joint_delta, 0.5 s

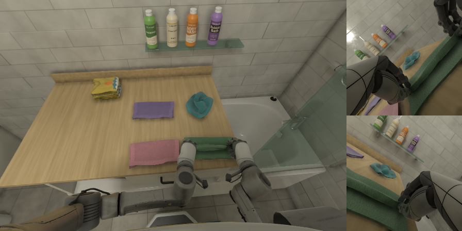R joints -27 14 -13 109 -39 -18 55, 448 -315 891, 53 0 -85, 84 -14 52, 0, tips 18 46 132, 25 62 135, 7 62 134, -11 58 131. L joints 20 10 -84 89 -49 -72 83, 459 -108 890, 53 0 -85, -81 30 -51, 0, tips 18 -45 133, 25 -61 136, 6 -59 135, -11 -56 131. Torso joints 896. Base. Head -5 52. Camera 127 -8 1593, 61 -5 -79, -8 -100 0

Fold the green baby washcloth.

R504517488499488486529501t500506498i499493498m500498499 L501502502504513501494500t500492497i499507497m500502499r500500500 B500500500
